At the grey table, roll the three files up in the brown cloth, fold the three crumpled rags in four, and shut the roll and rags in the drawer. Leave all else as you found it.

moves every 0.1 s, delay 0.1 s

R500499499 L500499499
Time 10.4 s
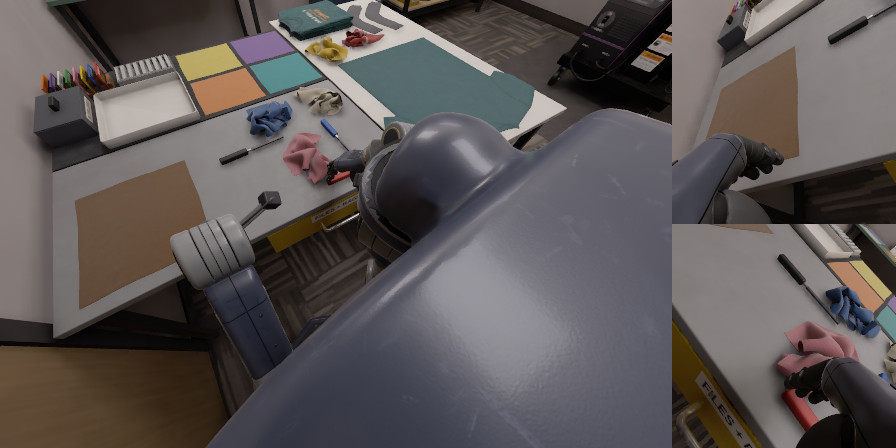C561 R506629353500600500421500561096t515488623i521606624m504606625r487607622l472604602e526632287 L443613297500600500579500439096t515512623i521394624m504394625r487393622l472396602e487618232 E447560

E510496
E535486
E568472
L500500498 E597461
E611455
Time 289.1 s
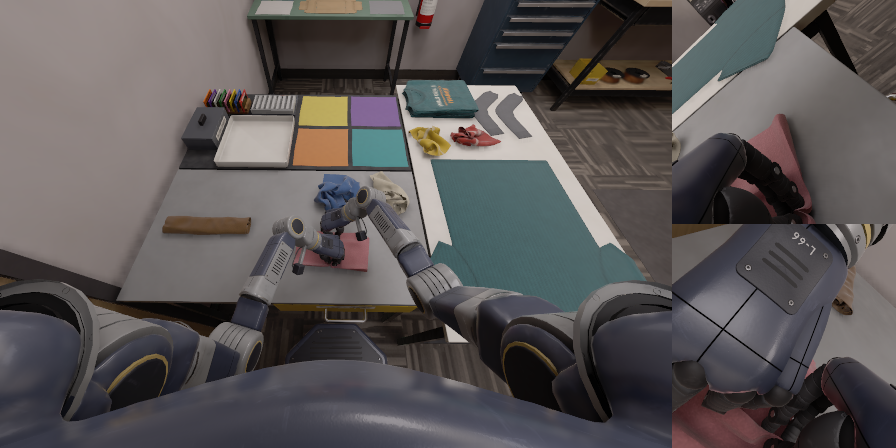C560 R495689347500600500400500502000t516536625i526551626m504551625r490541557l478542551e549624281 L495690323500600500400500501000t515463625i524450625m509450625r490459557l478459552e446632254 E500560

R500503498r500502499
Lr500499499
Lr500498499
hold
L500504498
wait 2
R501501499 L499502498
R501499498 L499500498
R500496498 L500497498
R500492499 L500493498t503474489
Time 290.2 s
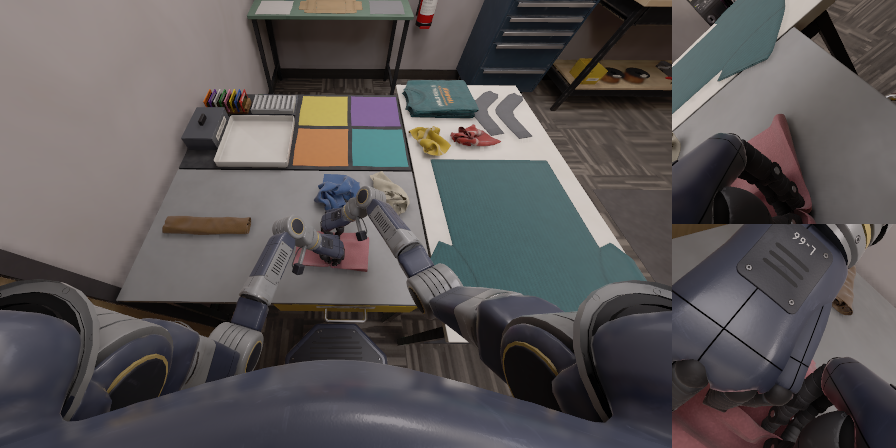C560 R495689346500600500400500502000t517536625i526551626m504551625r490543556l478542551e550624280 L495689322500600500400500501000t515462625i524450625m508450625r490457556l478458551e446632253 E500560

R500489499 L500489498
R500487498 L500487499
R500487498 L499487499
R500487499 L499487499
R500487500 L500487499
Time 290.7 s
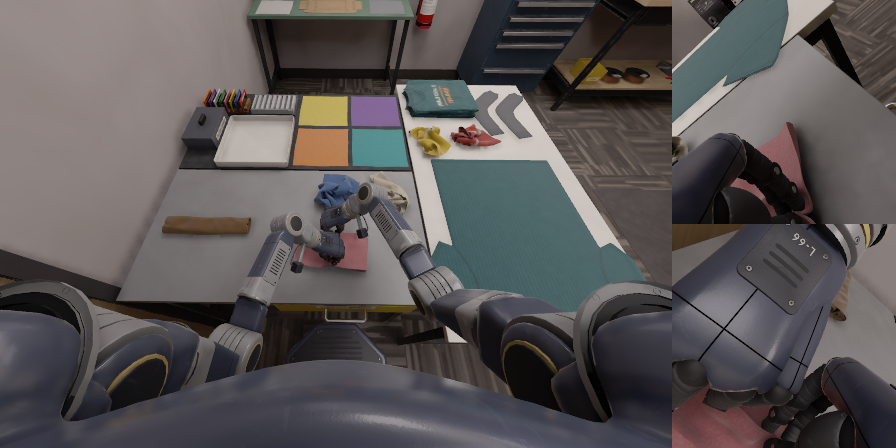C560 R495684346500600500400500502000t517536625i526551626m504551625r490543556l478542551e550625279 L495684322500600500400500501000t514462625i524450625m508450625r490457556l478458551e446632253 E500560

R500487500 L500487499
R500485499 L500486499
R500484499 L500484499
R500483498 L500483499
R500482499 L500482499
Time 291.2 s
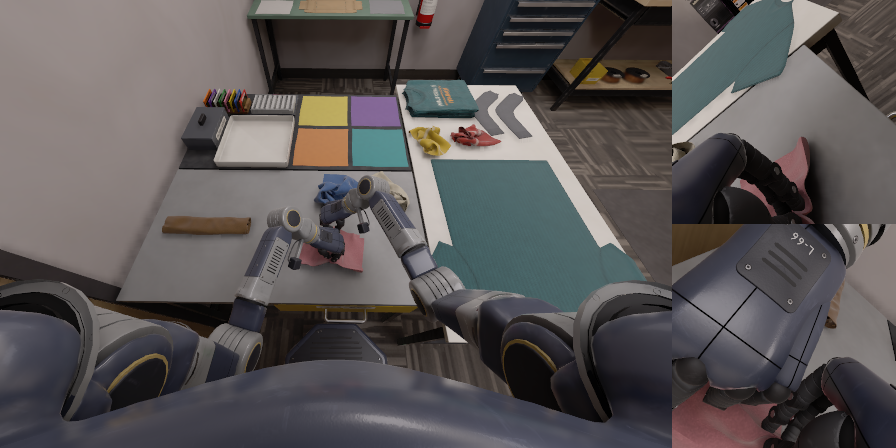C560 R495676346500600500400500501000t517536625i526551626m504551625r490543556l478542551e551625279 L494676322500600500400500501000t514462625i524450625m508450625r490457556l478458551e446632253 E500560

R500482499 L500481498
R500481499 L500481498
R500481499 L500482499
R500481498 L500482499
R500481498 L500481499
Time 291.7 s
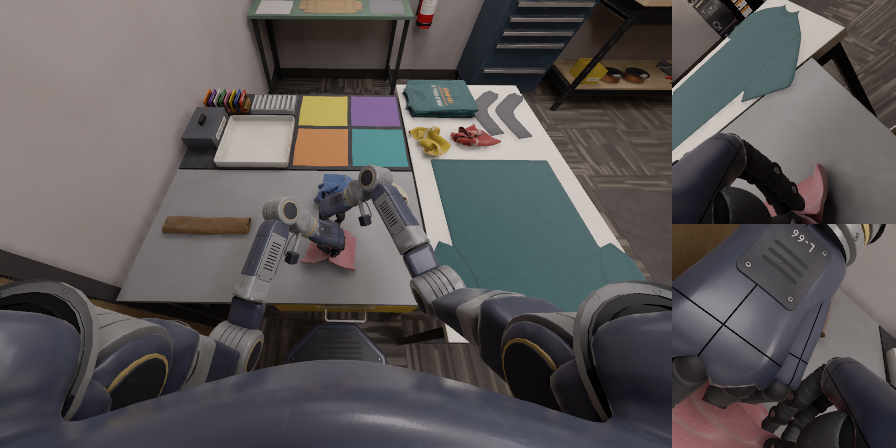C560 R495666346500600500400500502000t517536625i526551626m504551625r490543556l478542551e551624280 L494666321500600500400500501000t514462625i524450625m508450625r490457556l478458551e447632254 E500560

R499481499 L499481499
R498481498 L498481498
R496481498 L496481498
R494481498 L494482498
R492482497 L493482497
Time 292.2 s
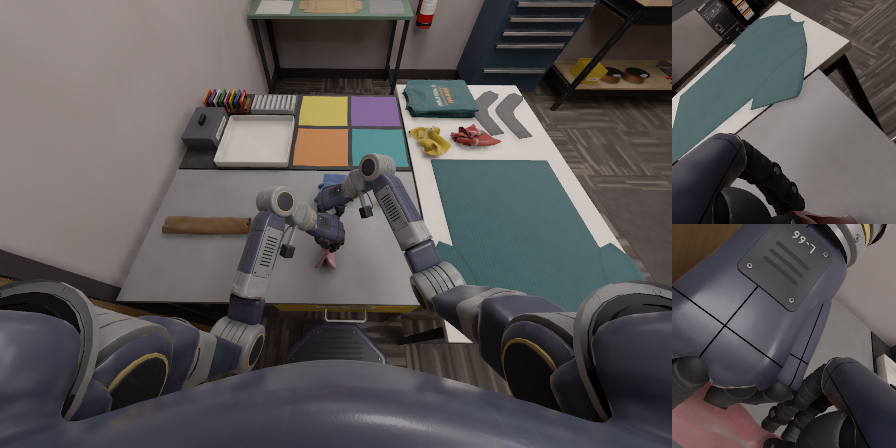C560 R494655345500600500400500502000t517536625i526551626m504551625r490543556l478542551e551623282 L493656321500600500400500501000t514462625i524450625m508450625r490457556l478458551e447632257 E500560

R491484497 L492484497
R492486497 L492486498
R495490498 L495490498
R497494498 L497494498
R499497499
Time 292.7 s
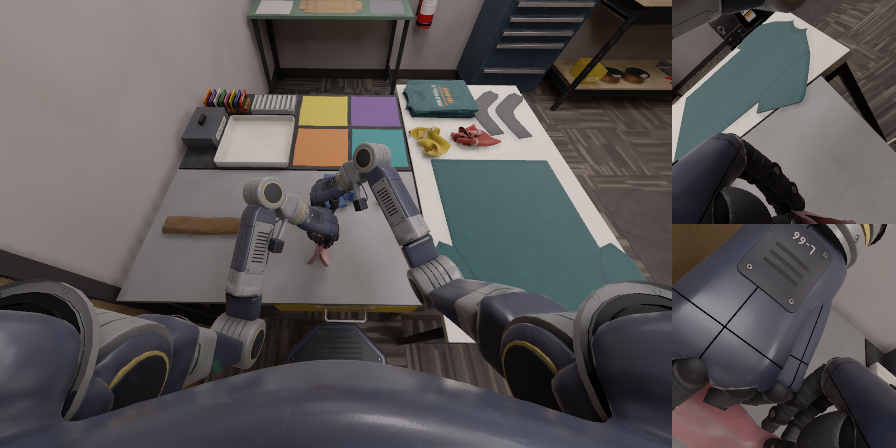C560 R490647345500600500400500502000t517536625i526551626m504551625r490543556l478542551e550622284 L490648320501600500400501501000t514462625i524450625m508450625r490457556l478458551e448632259 E500560

hold
hold
R500499499
hold
hold
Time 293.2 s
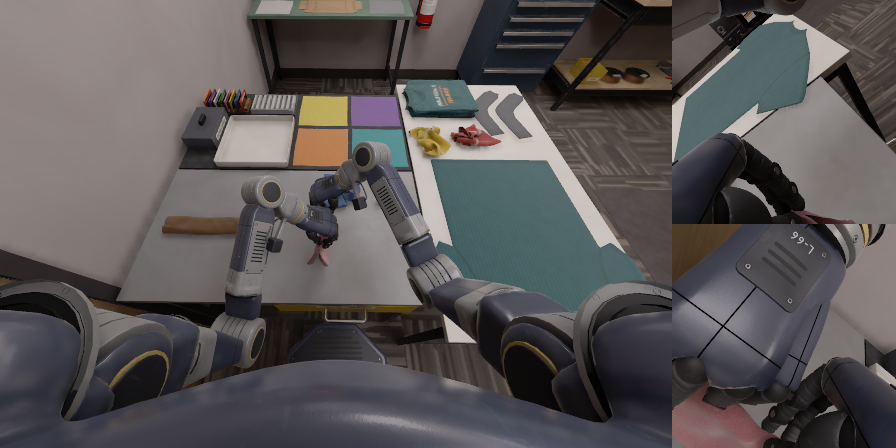C560 R490647344500600500400500502000t517536625i526551626m504551625r490543556l478542551e550622285 L489647320500600500400500501000t514462625i524450625m508450625r490457556l478458551e447631259 E500560

hold
hold
hold
hold
hold
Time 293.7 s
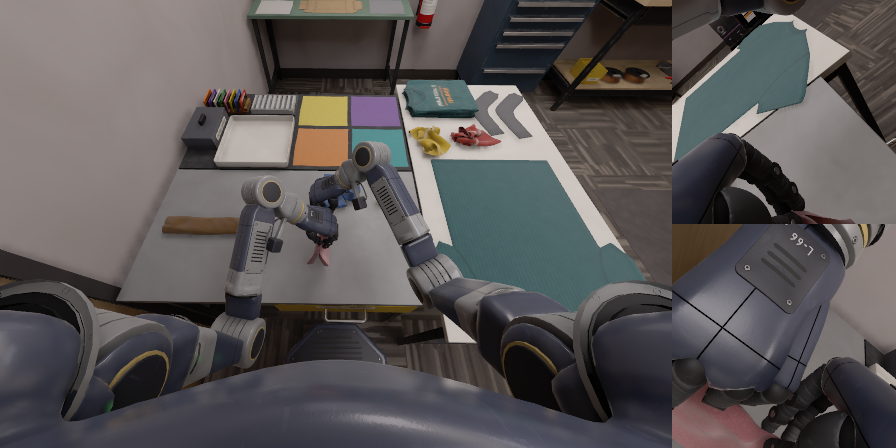C560 R490647344500600500400500502000t517536625i526551626m504551625r490543556l478542551e550622285 L489647320500600500400500501000t514462625i524450625m508450625r490457556l478458551e447631259 E500560

hold
hold
hold
hold
R497500498 L496499499
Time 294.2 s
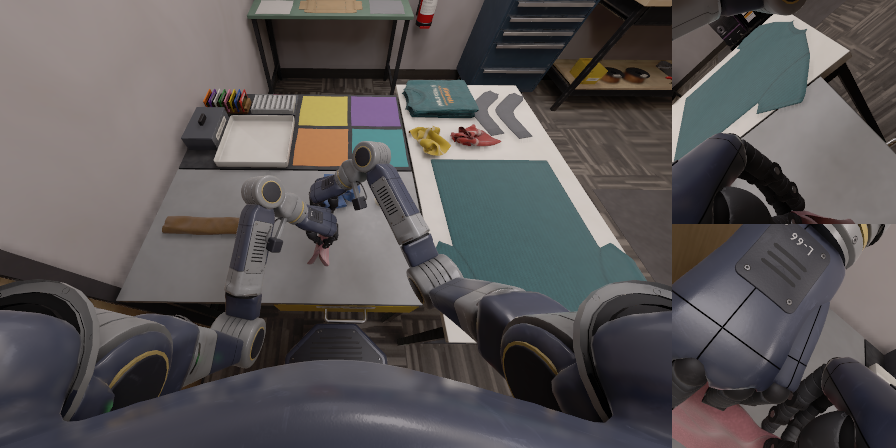C560 R490647344500600500400500502000t517536625i526551626m504551625r490543556l478542551e550622285 L489647320500600500400500501000t514462625i524450625m508450625r490457556l478458551e447631259 E500560

R492500498 L492499498
R484500497 L485500497
R478499497501500500500 L478500497
R473499496 L473500496
R469500496 L470500496
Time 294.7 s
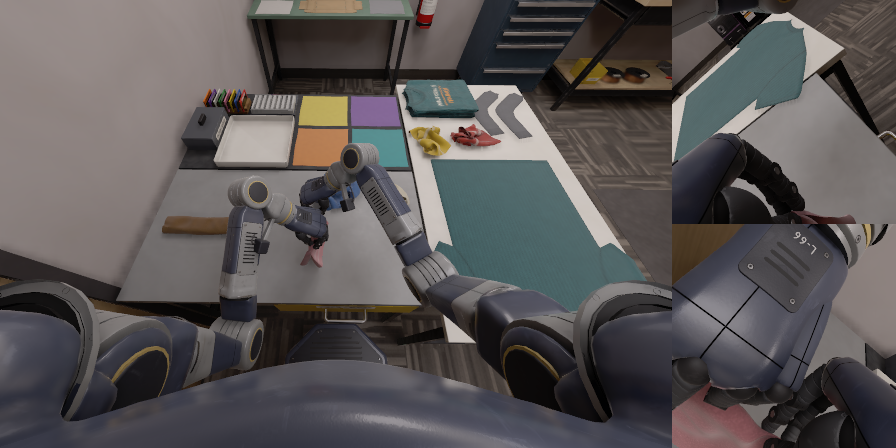C560 R482647344500600500400500502000t517536625i526551626m504551625r490543556l478542551e547621286 L481647319501600500400501501000t514462625i524450625m508450625r490457556l478458551e447632257 E500560

R468501496 L468500496
R469500496 L469500496
R474500496 L474500496
R479499497 L479500497
R482499497 L481500498500500501500e491499501
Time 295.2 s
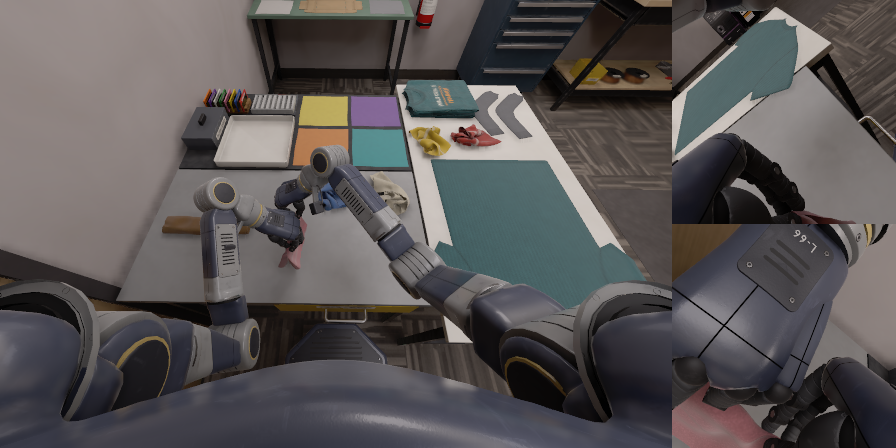C560 R466647342501600500400501501000t517536625i526551626m504551625r490543556l478542551e540618289 L465647318501600500400501501000t514462625i524450625m508450625r490457556l478458551e446632256 E500560

R482499497 L481500498e483499500
R480500497 L480500497e480499499
R480500497 L480500497e479499498
R477499496 L477500497e477498498
R473500496 L473500497e474497497
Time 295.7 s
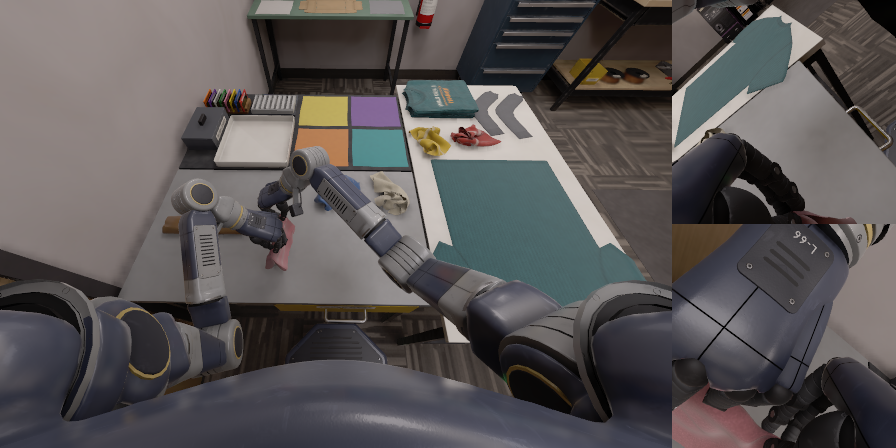C560 R454648341500600500400500501000t517536625i526551626m504551625r490543556l478542551e535615292 L454648317500600500400500501000t514462625i524450625m508450625r490457556l478458551e438632255 E500560

R470500496 L470500496e473495496
R469499496 L469500495e473494495
R470499496 L469500495e474494496
R470500495 L469500496e475493496
R471500496 L471500496e478492497
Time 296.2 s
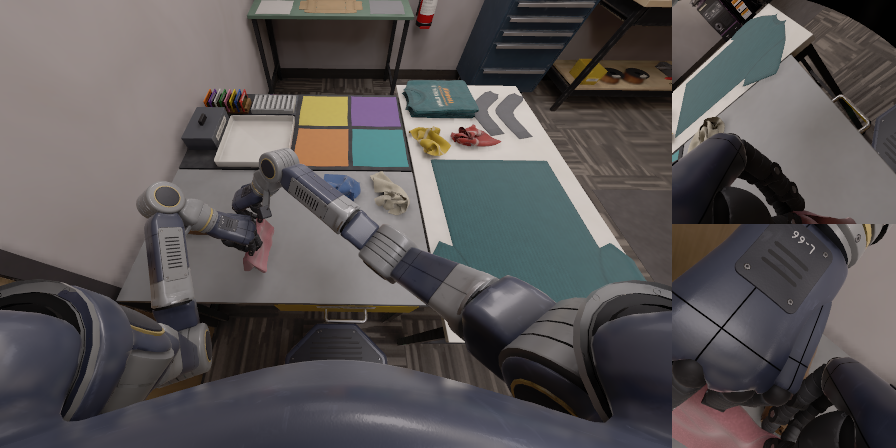C560 R437648340501600500400501501000t517536625i526551626m504551625r490543556l478542551e524608295 L437648315500600500400500501000t514462625i524450625m508450625r490457556l478458551e424629252 E500560

R474501497 L473501497e481493497
R478502497 L477502498e483494497
R482504498 L482504498e484493497
R485505498 L485505499e484493496
R487506498 L487506499e484492495
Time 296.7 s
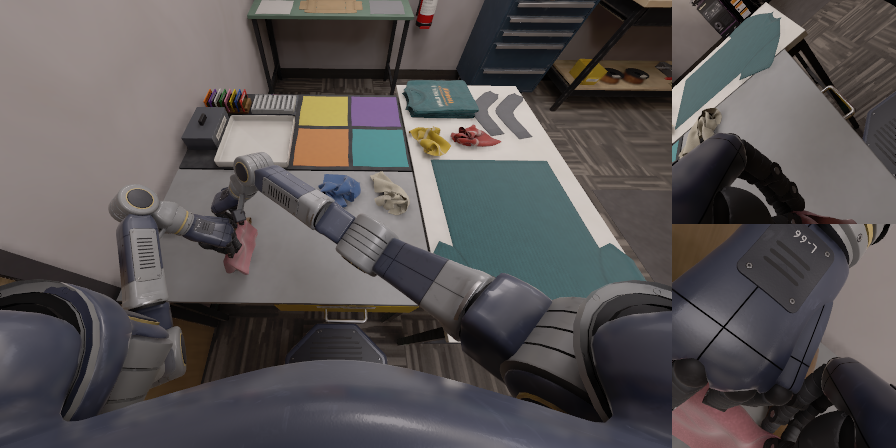C560 R424650339501600500400501501000t517536625i526551626m504551625r490543556l478542551e513599295 L424650314500600500400500501000t514462625i524450625m508450625r490457556l478458551e414626250 E500560

R490507499 L490507499e487493495
R494509499 L493509499e492496496
R498511499 L498511499e494497496
R502511499 L503513499e495497495
R507512499 L506512499e495497495
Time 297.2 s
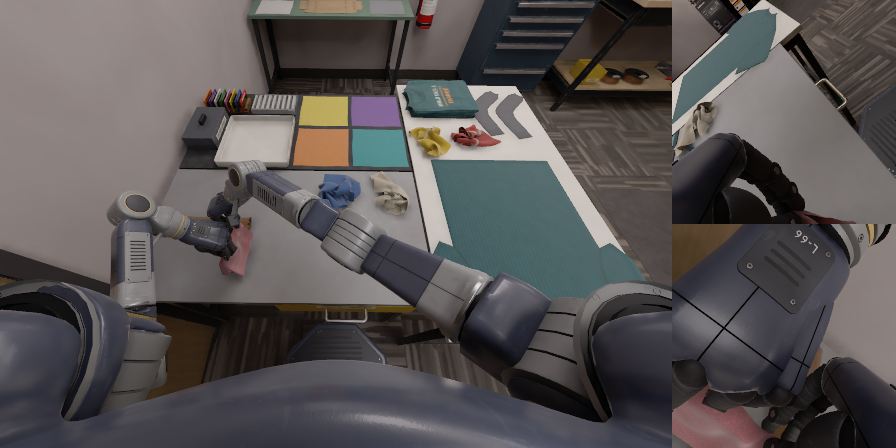C560 R420655339500600500400500502000t517536625i526551626m504551625r490543556l478542551e506593295 L420656315500600500400500501000t514462625i524450625m508450625r490457556l478458551e408623247 E500560

R511511498 L509510499e497498496
R513508498 L511508499e502501497
R515507499 L514507499
R515506499 L516506499
R516506499 L516506499
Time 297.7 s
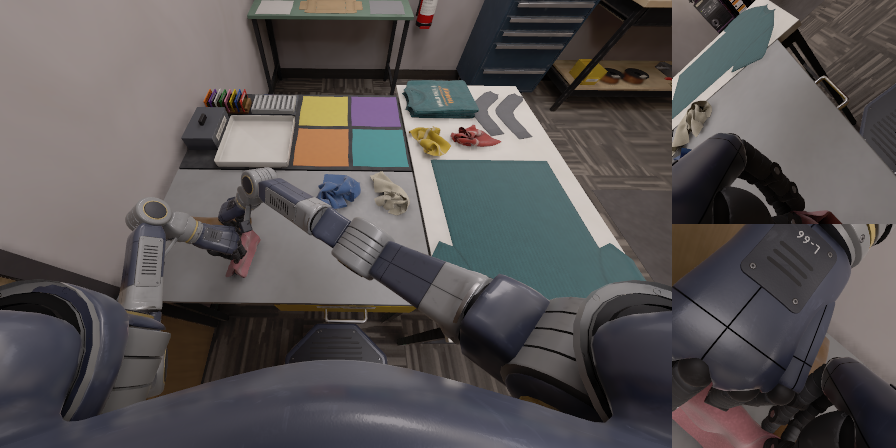C560 R425661339500600501400500502000t517536625i526551626m504551625r490543556l478542551e511599294 L425661315500600500400500501000t514462625i524450625m508450625r490457556l478458551e409623245 E500560

R515506499500499500500 L515507499
R515507499 L514508499
R515508499 L514508499
R515508499 L514508499
R514508498 L514508499
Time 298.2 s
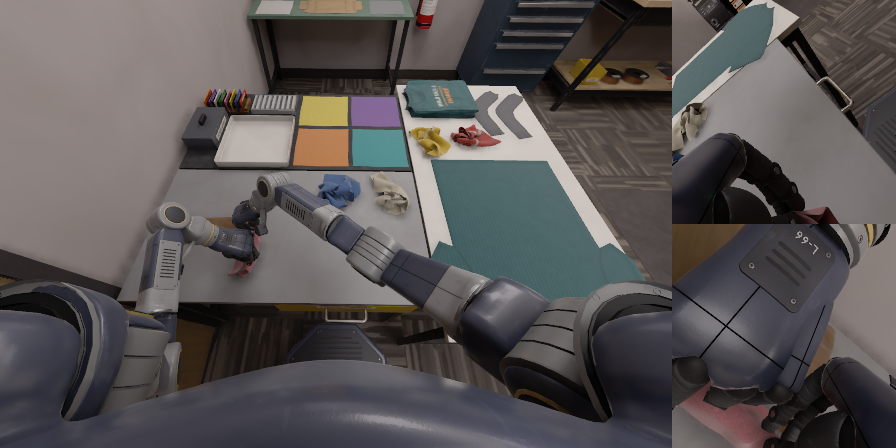C560 R433666339500600501400500501000t517536625i526551626m504551625r490543556l478542551e518606293 L433666315500600500400500501000t514462625i524450625m508450625r490457556l478458551e414626244 E500560

R514508499 L514508499
R514509499 L514508499
R514509499 L514509499
R514509499 L513510498
R513510499 L513510498
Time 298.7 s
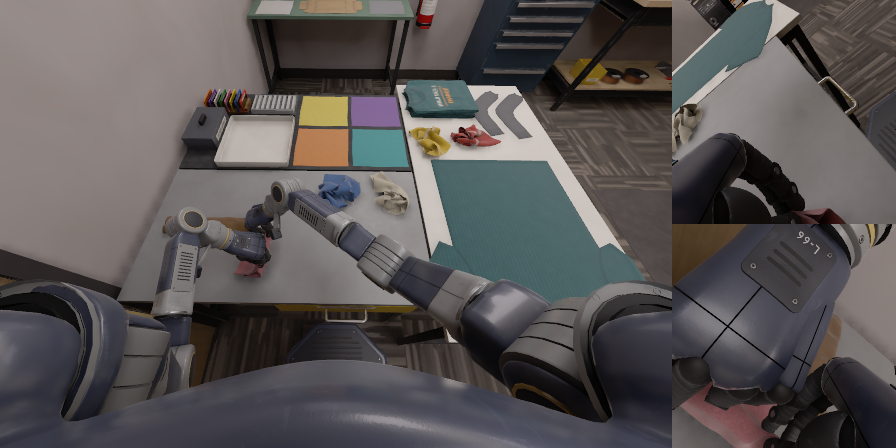C560 R440671339500600501400500501000t517536625i526551626m504551625r490543556l478542551e523611291 L440671315500600500400500501000t514462625i524450625m508450625r490457556l478458551e419628244 E500560

R512510499 L512510499
R511510499 L512510499
R511511499 L512511499
R512512499 L512512499
R512512499 L511512499
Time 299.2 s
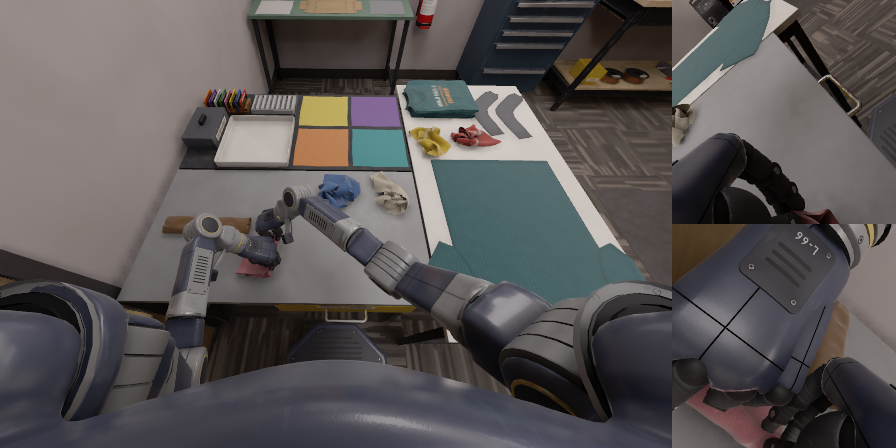C560 R446677339500600500400500501000t517536625i526551626m504551625r490543556l478542551e527614289 L446677314500600500400500501000t514462625i524450625m508450625r490457556l478458551e424629243 E500560

R511511499 L511511499
R511512499 L510511499
R511512499 L510512499
R510511499 L510512499
R509510499 L509510499
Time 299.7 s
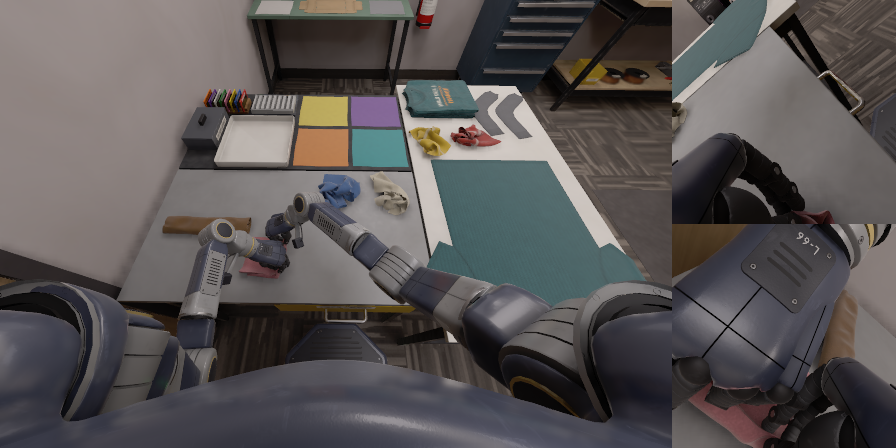C560 R452684339500600500400500501000t517536625i526551626m504551625r490543556l478542551e530617287 L451684314500600500400500501000t514462625i524450625m508450625r490457556l478458551e428630243 E500560

R507508499 L507508499
R504505499 L505505498
R503502499 L503502498
L501501499
hold
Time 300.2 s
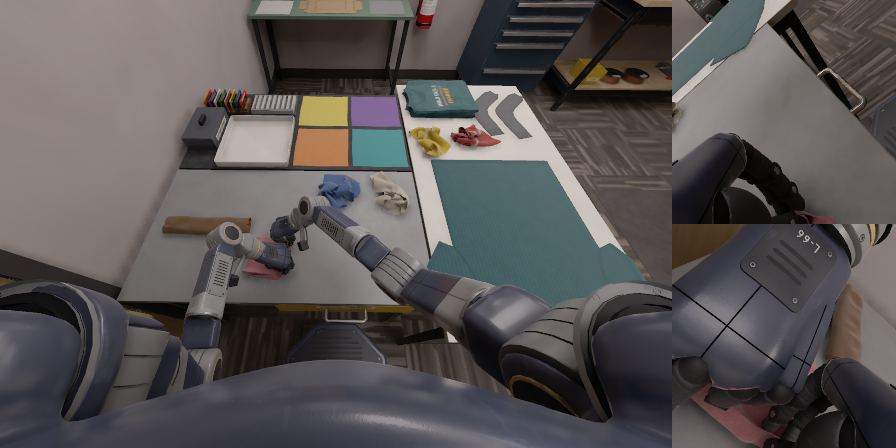C560 R454688339500600500400500501000t517536625i526551626m504551625r490543556l478542551e531618286 L454688314500600500400500501000t514462625i524450625m508450625r490457556l478458551e430631243 E500560

hold
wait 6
R502499499t501523491i495491496m501491495r500500501 Lt503478491i497508497m497509495r500500501
Rt500511495i497499498m502500497r500499502l500500502 L502500499t502490496i499499499m498500498r500501502l501502502
R503500499t499497499i499510500m502511500r500499505l501497505 L503500499t501505499i500488501m499489500r500501505l500501505
R504499499t499491500i499512500m502514500r500498505l501497506 L504499499t501510500i500483501m499485500r500502505l500501505
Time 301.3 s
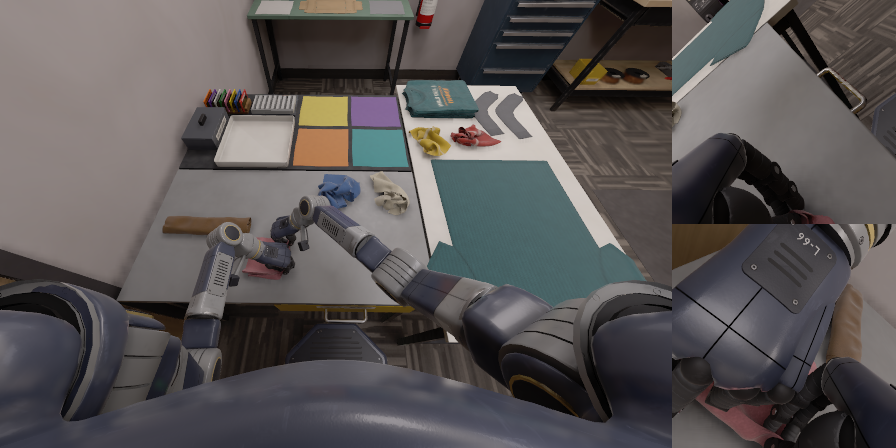C560 R455688339500600500400500501001t516537624i525553626m505553625r490542557l478542552e531618286 L454688315500600500400500501000t514461624i524448625m507448625r490458558l479460552e430631243 E500560

R504499499t498488501i499513500m501513501l501498506 L504499498t500514501i499487500m499486501l500501503
R503499499t499493500i499507499m500506500r500500502 L504499498t500508500i499495499m500494500r500500502l500500502
R503499499t500498500i500502500m500501500r500500502 L503499499m500499500r500500502
R503499499r500500502 L503499499t501500500r500500502l501500502
R503499499r500500502 L503498499t500499500r500500502
